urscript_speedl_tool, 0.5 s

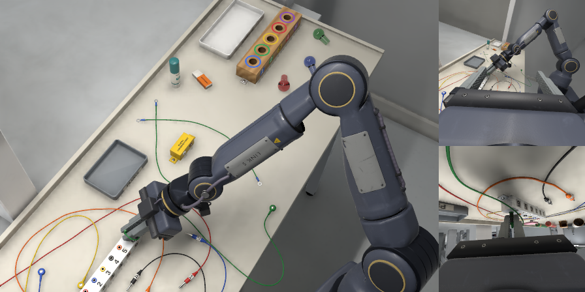R -167 1048 432, -73 64 -24, 31 0 -95, 8. L -164 850 194, 43 15 89, 89 -20 -40, 110. Camera 1094, 2 85 53, 100 -2 0

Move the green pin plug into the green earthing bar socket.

speedl(in_tool([0.000, 0.000, 0.000, 0.00, 0.00, 0.00]), a=5) # right
rq_move(189) # right
speedl(in_tool([0.000, 0.001, 0.001, 0.00, 0.00, 0.00]), a=5) # left
rq_move(0) # left
